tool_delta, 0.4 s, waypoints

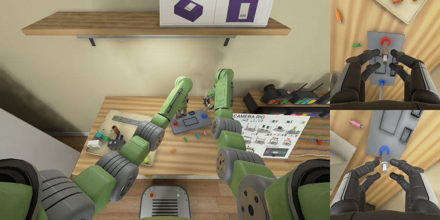R 321 640 534, 0 100 1, -60 -1 80, 22, tips 18 -19 147, 18 19 147, -18 19 146, -18 -19 147. L 93 641 461, -1 100 -2, -33 1 94, 22, tips 18 19 147, 18 -19 147, -18 -18 147, -18 18 146. Base. Head 0 52. Camera 1623, 0 79 61, 100 0 0

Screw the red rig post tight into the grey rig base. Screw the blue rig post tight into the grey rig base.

R507514500499501397499t500500500i500501500m500500500r500501499 L507514500500499397499t500499500i500501500m500499500r500501500 B500500500
